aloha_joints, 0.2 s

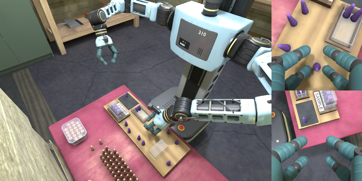R joints 94 82 -89 112 114 -73 43, 443 -268 204, 13 48 -87, 97 -26 0, 28, tips 19 -22 131, 19 22 131, -19 22 131, -19 -23 131. L joints 101 50 -122 113 91 -35 83, 469 105 67, 21 -46 -87, -91 -42 0, 18, tips 19 17 131, 19 -17 131, -19 -17 131, -19 17 131. Torso joints 437. Base. Camera 760 349 710, -43 -52 -73, -78 63 0
[1.763, 0.881, -2.137, 1.968, 1.589, -0.616, 1.448, 0.16, 0.019, 0.017, 0.131, 0.019, -0.017, 0.131, -0.019, -0.017, 0.131, -0.019, 0.017, 0.131, 1.642, 1.427, -1.552, 1.958, 1.989, -1.278, 0.750, 0.25, 0.019, -0.022, 0.131, 0.019, 0.022, 0.131, -0.019, 0.022, 0.131, -0.019, -0.023, 0.131, 0.437, 0.000, 0.000, 0.000]

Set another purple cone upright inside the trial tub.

[1.761, 0.879, -2.140, 1.968, 1.581, -0.614, 1.455, 0.16, 0.019, 0.017, 0.131, 0.019, -0.018, 0.131, -0.019, -0.018, 0.131, -0.019, 0.017, 0.131, 1.642, 1.427, -1.552, 1.958, 1.989, -1.278, 0.750, 0.25, 0.019, -0.022, 0.131, 0.019, 0.022, 0.131, -0.019, 0.022, 0.131, -0.019, -0.022, 0.131, 0.437, 0.000, 0.000, 0.000]
